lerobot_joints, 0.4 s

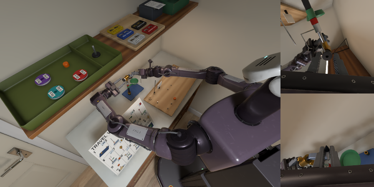R joints 67 5 -81 52 -10 -5 -63, 735 162 217, 64 68 -35, 29 -64 -71, 12. L joints 61 40 -64 33 -45 70 1, 684 278 233, 41 -91 0, 81 37 46, 31. Torso joints 835. Base. Camera 15 390 988, 55 -20 -81, -41 -91 -5
{"right_j1.pos": 66.5, "right_j2.pos": 4.9, "right_j3.pos": -80.8, "right_j4.pos": 52.3, "right_j5.pos": -10.3, "right_j6.pos": -4.9, "right_j7.pos": -62.8, "right_grip.pos": 11, "left_j1.pos": 61.1, "left_j2.pos": 40.4, "left_j3.pos": -63.6, "left_j4.pos": 33.0, "left_j5.pos": -44.7, "left_j6.pos": 70.5, "left_j7.pos": 0.9, "left_grip.pos": 29, "t1.pos": 835.0, "forward.pos": 0.0, "left.pos": 0.0, "turn_left.pos": 0.0}

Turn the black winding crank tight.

{"right_j1.pos": 66.5, "right_j2.pos": 4.9, "right_j3.pos": -80.8, "right_j4.pos": 52.4, "right_j5.pos": -10.2, "right_j6.pos": -4.9, "right_j7.pos": -62.8, "right_grip.pos": 0, "left_j1.pos": 60.4, "left_j2.pos": 41.0, "left_j3.pos": -62.1, "left_j4.pos": 34.5, "left_j5.pos": -45.5, "left_j6.pos": 69.3, "left_j7.pos": 0.4, "left_grip.pos": 29, "t1.pos": 835.0, "forward.pos": 0.0, "left.pos": 0.0, "turn_left.pos": 0.0}
